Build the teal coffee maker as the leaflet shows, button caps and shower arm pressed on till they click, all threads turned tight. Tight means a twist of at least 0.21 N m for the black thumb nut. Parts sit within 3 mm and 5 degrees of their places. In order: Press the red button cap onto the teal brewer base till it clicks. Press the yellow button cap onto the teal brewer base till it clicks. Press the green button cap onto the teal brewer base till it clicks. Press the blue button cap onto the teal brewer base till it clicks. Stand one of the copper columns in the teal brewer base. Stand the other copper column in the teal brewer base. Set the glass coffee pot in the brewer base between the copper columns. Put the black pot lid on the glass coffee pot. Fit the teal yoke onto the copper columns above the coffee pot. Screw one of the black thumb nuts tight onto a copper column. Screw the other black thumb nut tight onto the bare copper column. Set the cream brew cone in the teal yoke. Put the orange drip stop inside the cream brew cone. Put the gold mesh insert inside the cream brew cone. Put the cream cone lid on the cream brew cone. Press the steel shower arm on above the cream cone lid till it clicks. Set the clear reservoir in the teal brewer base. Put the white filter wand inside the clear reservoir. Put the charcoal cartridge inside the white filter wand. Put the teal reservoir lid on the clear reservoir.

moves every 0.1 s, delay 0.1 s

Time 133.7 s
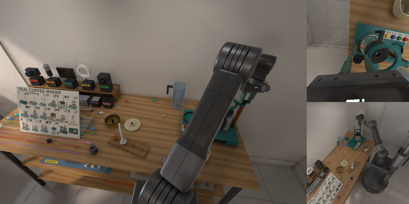C541 R624634405500600500401500485035e558547346

R499499499501446500500
R499498499500447500500
R498499499500447500500
R498499499500446500500
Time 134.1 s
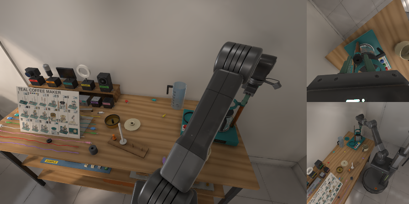C541 R625634405500600500443500418035e558547346

R499499499500446500500
R499499499500446500500
R499499499500447500500
R499499499500447500500
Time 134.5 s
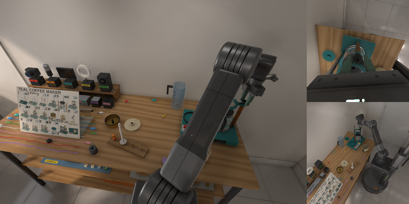C541 R624634405500600500522500402035e558547346

R499499499500446500500
R499499499501446500500
R498499499501447500500
R498498499500447500500
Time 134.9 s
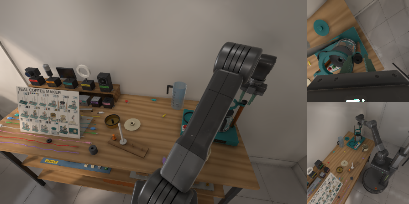C541 R625634405499600500587500450035e558547346

R499499500500446500500
R499499500500446500500
R499499499500447500500
R499499499501447500500
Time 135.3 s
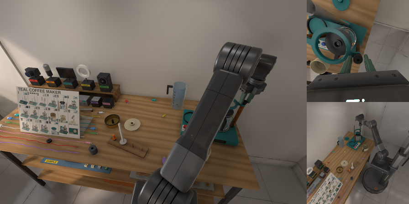C541 R624634405499600500596501529035e558547346

R499499499501446500500
R499499499500446500500
R498499499500446500500
R498499499501446500500
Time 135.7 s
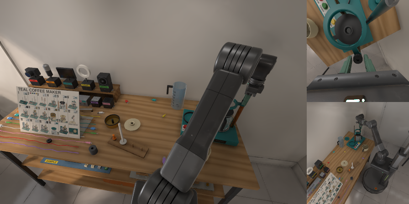C541 R625634405499600500544501590035e558548347

R499498499501447500500
R499498499501447500500
R499499499501450500500
R499499499500469499500
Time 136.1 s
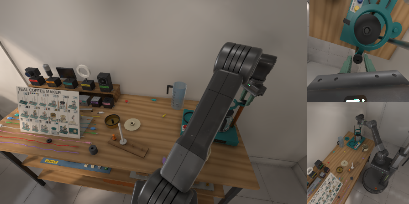C541 R624634405499600500464500593035e558547346

hold
R499499499500499500500
R499499499500500500465
hold
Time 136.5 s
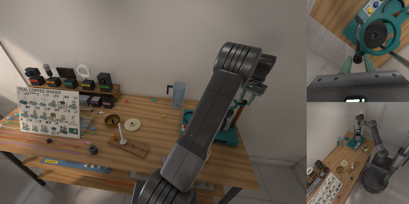C541 R625634405499600499440500580035e558547346

hold
hold
hold
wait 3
R499499499500523500500
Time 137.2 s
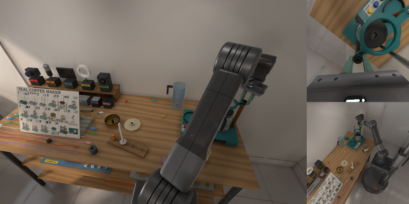C541 R624634405500600499440500580027e558547346

R499499499500546500500
R499499499500553500500
R499499499500553500500
R498499499500553500500
